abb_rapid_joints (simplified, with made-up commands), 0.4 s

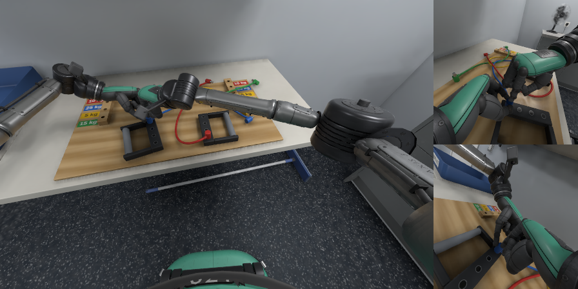R joints 78 12 -83 83 -136 37 -141, 556 183 68, 17 32 -93, 67 66 35, 0, tips 21 44 81, 17 49 125, 6 43 75, -10 40 66, -22 39 60. L joints 67 43 -57 58 121 -76 -25, 564 197 57, -44 -53 -72, -76 66 -2, 5, tips 15 -32 125, 16 -60 126, 7 -45 63, -10 -43 56, -22 -42 51. Torso joints 242. Base. Camera 133 -6 436, 61 -5 -79, -7 -100 1
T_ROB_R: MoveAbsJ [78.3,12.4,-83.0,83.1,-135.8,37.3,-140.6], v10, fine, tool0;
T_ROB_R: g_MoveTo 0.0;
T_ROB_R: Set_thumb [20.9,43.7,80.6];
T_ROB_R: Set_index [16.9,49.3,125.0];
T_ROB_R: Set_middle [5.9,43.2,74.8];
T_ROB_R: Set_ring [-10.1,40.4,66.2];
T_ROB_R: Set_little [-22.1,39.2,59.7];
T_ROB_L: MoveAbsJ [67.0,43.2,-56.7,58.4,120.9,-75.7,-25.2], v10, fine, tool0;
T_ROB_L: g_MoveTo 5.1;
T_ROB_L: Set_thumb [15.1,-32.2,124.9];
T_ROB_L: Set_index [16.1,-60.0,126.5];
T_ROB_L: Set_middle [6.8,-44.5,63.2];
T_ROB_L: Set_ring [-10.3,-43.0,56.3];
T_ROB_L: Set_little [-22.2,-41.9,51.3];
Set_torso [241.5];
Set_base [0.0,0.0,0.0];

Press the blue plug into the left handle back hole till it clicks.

T_ROB_R: MoveAbsJ [77.4,12.3,-83.7,82.3,-136.4,36.8,-140.6], v40, fine, tool0;
T_ROB_R: Set_thumb [20.9,43.8,80.6];
T_ROB_R: Set_index [17.8,45.3,123.3];
T_ROB_R: Set_middle [5.9,43.2,74.7];
T_ROB_R: Set_ring [-10.0,39.7,66.9];
T_ROB_R: Set_little [-22.0,39.3,59.6];
T_ROB_L: MoveAbsJ [67.1,43.1,-56.7,58.2,120.9,-75.8,-25.3], v10, fine, tool0;
T_ROB_L: g_MoveTo 0.0;
T_ROB_L: Set_thumb [16.4,-46.6,121.0];
T_ROB_L: Set_index [18.4,-43.4,120.6];
T_ROB_L: Set_middle [6.8,-44.5,63.0];
T_ROB_L: Set_ring [-10.4,-43.2,56.0];
T_ROB_L: Set_little [-21.8,-41.9,51.3];
Set_base [-0.2,-0.1,0.0];
